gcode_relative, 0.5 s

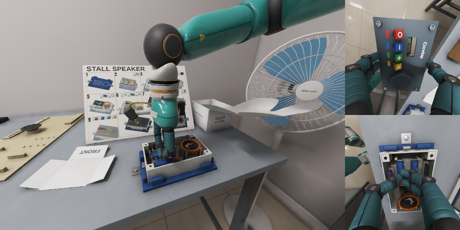R 352 -226 52, 2 0 -100, 89 -45 2, 0, tips 0 -7 144, 12 3 145, -12 3 145. L 336 269 135, 0 1 -100, 99 -17 0, 97, tips 0 59 145, 12 -56 147, -12 -56 147. Base. Head -46 22. Camera 173 -67 253, 64 -67 -37, -72 -69 0

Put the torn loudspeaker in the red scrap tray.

T1 G91 G1 X-11.5 Y-40.5 Z12.6 A0.0 B1.0 C-0.5 S0.0
T1 M100 (thumb) 0.0 3.9 -1.7
T1 M100 (index) 0.0 -2.9 -1.4
T1 M100 (middle) 0.0 -2.6 -1.3
T2 G91 G1 X-0.2 Y-0.4 Z0.2 A0.0 B0.0 C0.0 S82.1
